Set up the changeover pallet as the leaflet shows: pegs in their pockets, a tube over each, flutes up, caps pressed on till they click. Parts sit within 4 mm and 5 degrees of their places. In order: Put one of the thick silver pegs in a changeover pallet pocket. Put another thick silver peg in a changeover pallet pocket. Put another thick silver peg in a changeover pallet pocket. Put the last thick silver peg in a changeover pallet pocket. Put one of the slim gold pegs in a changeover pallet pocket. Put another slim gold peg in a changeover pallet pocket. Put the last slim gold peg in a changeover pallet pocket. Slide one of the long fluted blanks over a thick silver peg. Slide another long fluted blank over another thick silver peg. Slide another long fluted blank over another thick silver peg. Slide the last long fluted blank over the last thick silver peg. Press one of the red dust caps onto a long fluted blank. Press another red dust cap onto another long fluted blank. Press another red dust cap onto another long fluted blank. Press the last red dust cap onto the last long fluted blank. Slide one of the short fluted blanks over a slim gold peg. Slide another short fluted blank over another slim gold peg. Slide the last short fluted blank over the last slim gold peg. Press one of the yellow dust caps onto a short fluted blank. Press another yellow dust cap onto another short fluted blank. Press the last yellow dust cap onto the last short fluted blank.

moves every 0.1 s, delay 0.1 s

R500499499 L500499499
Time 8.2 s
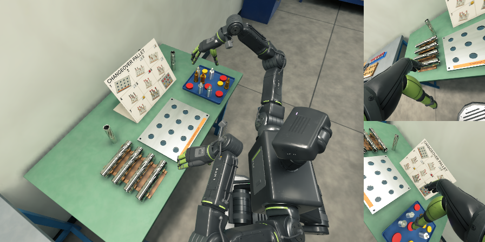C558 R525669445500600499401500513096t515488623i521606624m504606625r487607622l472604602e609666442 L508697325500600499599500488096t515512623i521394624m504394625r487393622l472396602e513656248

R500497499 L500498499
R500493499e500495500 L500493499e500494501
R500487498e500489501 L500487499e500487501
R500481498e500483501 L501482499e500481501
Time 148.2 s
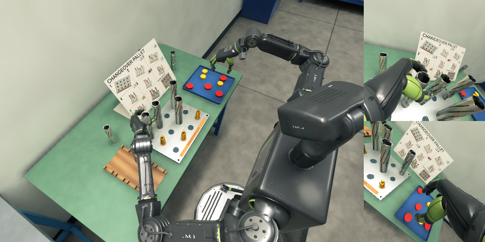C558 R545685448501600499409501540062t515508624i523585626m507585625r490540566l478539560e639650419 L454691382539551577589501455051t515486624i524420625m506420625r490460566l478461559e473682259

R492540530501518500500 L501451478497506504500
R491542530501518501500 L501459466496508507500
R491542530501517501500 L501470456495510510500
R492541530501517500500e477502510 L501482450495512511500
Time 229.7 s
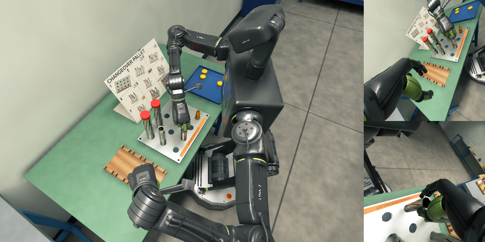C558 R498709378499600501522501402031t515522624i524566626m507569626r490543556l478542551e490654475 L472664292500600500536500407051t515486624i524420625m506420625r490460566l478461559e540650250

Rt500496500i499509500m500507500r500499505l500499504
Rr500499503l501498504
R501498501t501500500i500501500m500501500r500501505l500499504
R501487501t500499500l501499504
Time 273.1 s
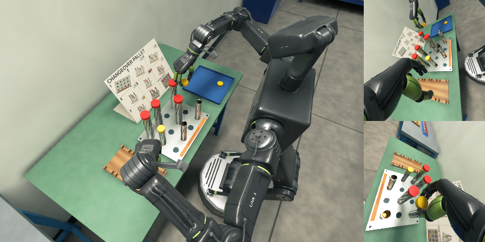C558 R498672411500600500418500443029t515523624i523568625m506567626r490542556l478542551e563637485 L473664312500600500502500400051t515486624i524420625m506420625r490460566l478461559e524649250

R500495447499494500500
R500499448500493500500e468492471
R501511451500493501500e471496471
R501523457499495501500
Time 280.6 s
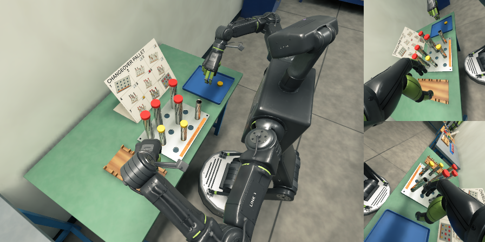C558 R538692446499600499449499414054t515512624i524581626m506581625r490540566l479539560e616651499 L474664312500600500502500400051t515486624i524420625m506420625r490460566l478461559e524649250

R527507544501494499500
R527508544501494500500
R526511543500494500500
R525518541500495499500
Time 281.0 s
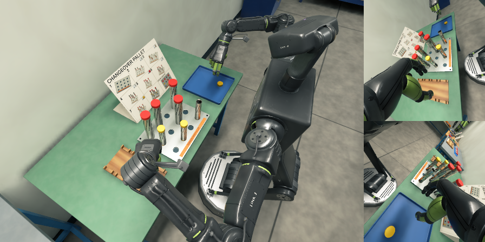C558 R550696465499600499457499410054t515512624i524581626m506581625r490540566l479539560e631651496 L474664312500600500502500400051t515486624i524420625m506420625r490460566l478461559e524649250

R523526537501496499500
R519534530501496500500
R514542522501497500500
R509547514501498500500
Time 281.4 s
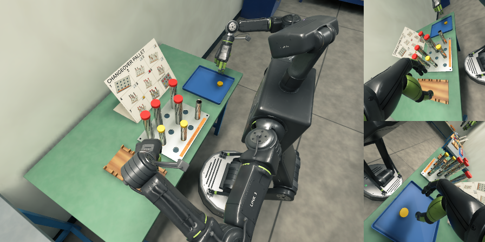C558 R558711479500600500462500408054t515512624i524581626m506581625r490540566l479539560e636650494 L474664312500600500502500400051t515486624i524420625m506420625r490460566l478461559e524649250

R505549507
R502543503
R501533501
R501520500
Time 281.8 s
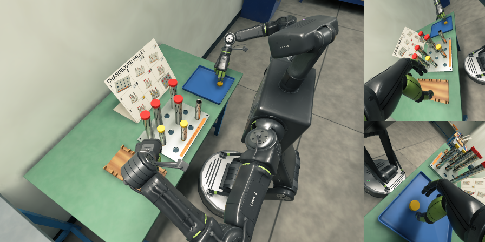C558 R559730481500600500462500407054t515512624i524581626m506581625r490540566l479539560e632653495 L474664312500600500502500400051t515486624i524420625m506420625r490460566l478461559e524649250

R501507499500500500500
R500500499
hold
hold
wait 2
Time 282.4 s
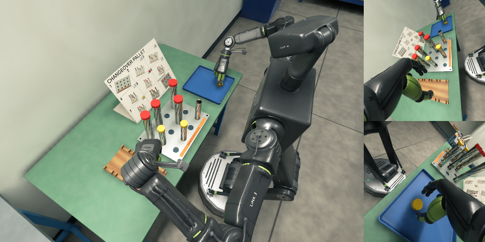C558 R559732481500600500462500407054t515512624i524581626m506581625r490540566l479539560e631654495 L474664312500600500502500400051t515486624i524420625m506420625r490460566l478461559e524649250

R500499499
hold
hold
R500501500t500502500i500499500m500499500
R500509500t500505500i500495500m500495500
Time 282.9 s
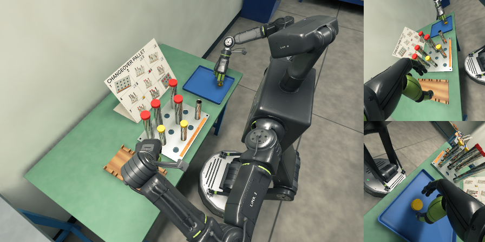C558 R558732481500600500462500407053t515512624i524581626m506581625r490540566l479539560e631654495 L474664312500600500502500400051t515486624i524420625m506420625r490460566l478461559e524649250

R500517500t500505500
R500519500t500505500i500495500m500495500
R500517500t500504500i500495500m500495500
R501510499t500504500i500494500m500495500
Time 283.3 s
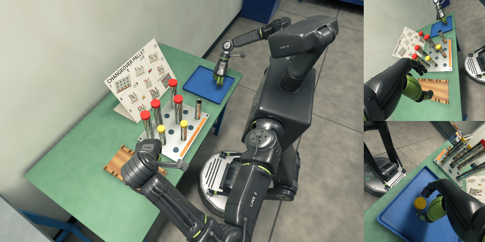C558 R558740481500600500462500407041t515518624i524575626m506574625r490540566l479539560e628656496 L474664312500600500502500400051t515486624i524420625m506420625r490460566l478461559e524649250

Rt500503500i500494500m500495500
Rt500504500i500494500m500495500
Rt500504500i500494500m500495500
Rt500499500i500497500m500495500
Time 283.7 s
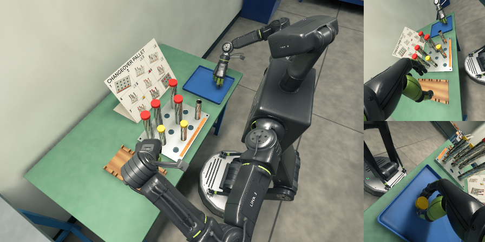C558 R558741481500600500462500407033t515521624i524568626m506569625r490540566l479539560e628656496 L474664312500600500502500400051t515486624i524420625m506420625r490460566l478461559e524649250

Rt500506499i500496499m500498499r500500499
Rt501519496i499492497m500494497r500500497l500500498
Rt503530491i498488496m500490495l501500497
Rt503530490i498486495m500488495r500500497
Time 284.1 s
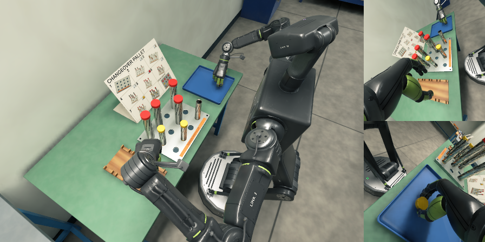C558 R558741481500600500462500407030t515523624i524567625m506568625r490540564l479539558e628656496 L474664312500600500502500400051t515486624i524420625m506420625r490460566l478461559e524649250

Rt503530490i498484495m499486495r500500497l501501497
Rt503529491r500500497
R500497500r500500497l500500498
R500486500m500486495r500500497l500500498
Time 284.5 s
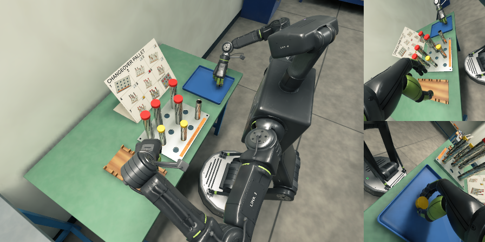C558 R558740481500600500462500407029t515523624i524567625m505568625r490540561l479540555e628656496 L474664312500600500502500400051t515486624i524420625m506420625r490460566l478461559e524649250

R499473499
R497462494r500501497l500501498
R493456487500499500500
R487458478
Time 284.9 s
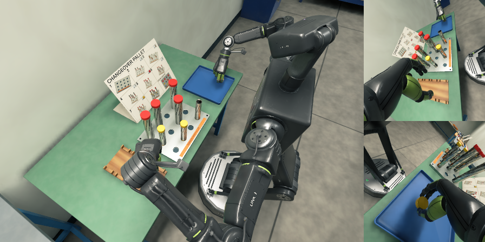C558 R556726478500600500463500407029t515523624i524567625m506568625r490541558l479540553e632653495 L474664312500600500502499400051t515486624i524420625m506420625r490460566l478461559e524649250

R482465470500499500500r499501499l500501499
R479473464500498500500
R477478461e476501507
R476481459499499500500r500501499l500501499e470499507 Le500500500
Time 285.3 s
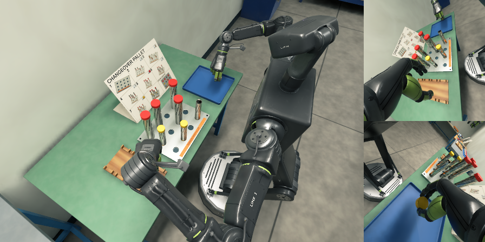C558 R548713463500600500465501406029t515523624i524567625m506568625r490542557l478541552e625653497 L474664312500600499502499400051t515486624i524420625m506420625r490460566l478461559e524649250

R476482459499498500500
R476482459
R476481459500499501500
R477481459500498501500
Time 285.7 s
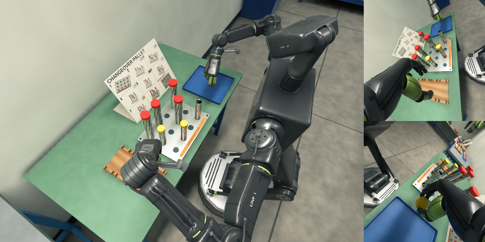C558 R536705445500600500467500406029t515523624i524567625m506568625r490542556l478542551e609654499 L474664312500600499502499400051t515486624i524420625m506420625r490460566l478461559e524649250

R477482459
R476481459499499500500e453494496
R477481459499499500500e451489492
R477482460500498500500
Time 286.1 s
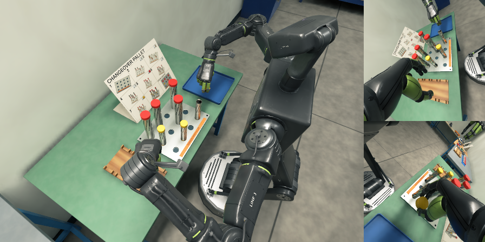C558 R526697427501600500469500405029t515523624i524567625m506568625r490542556l478542551e588651497 L473664312500600499502499400051t515486624i524420625m506420625r490460566l478461559e524649250

R479485462
R483493470499499501500
R489502480
R496504491
